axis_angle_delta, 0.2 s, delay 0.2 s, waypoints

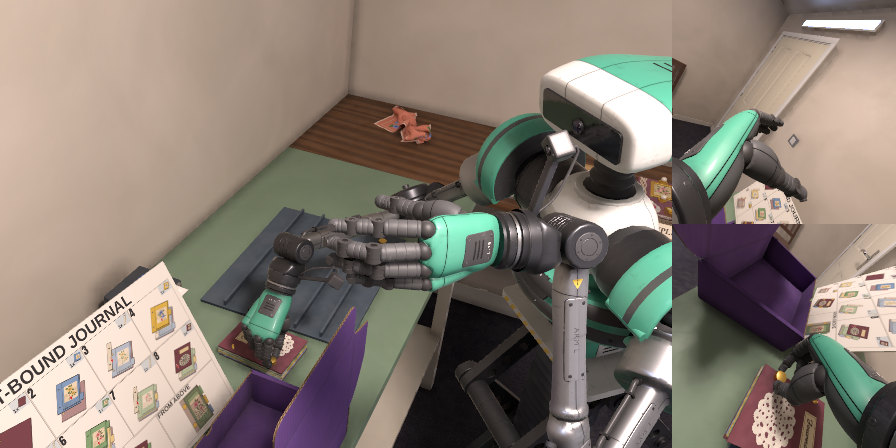R 518 -184 44, 0 -1 -100, 67 74 -1, 6, tips 14 31 124, 16 60 126, 6 44 66, -10 41 58, -21 41 53. L 500 179 610, 73 -67 -11, -68 -70 -22, 96, tips 15 12 123, 21 -106 124, 4 -106 125, -13 -107 122, -28 -104 102. Base. Camera 708 705 979, -27 -79 -56, -96 28 6

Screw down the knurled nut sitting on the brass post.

right position: 0.1 0.5 -0.2; rotation: 0.00 -0.01 -1.00 48.0; gripper: 0.0; thumb: 0.2 1.3 -0.4; index: 0.2 -1.2 -0.4; middle: 0.0 0.1 -0.3; ring: 0.0 0.1 -0.2; little: 0.0 0.0 -0.1
left position: 0.0 0.0 0.1; rotation: -0.47 -0.74 0.48 0.4
base: 0.0 0.0 0.0
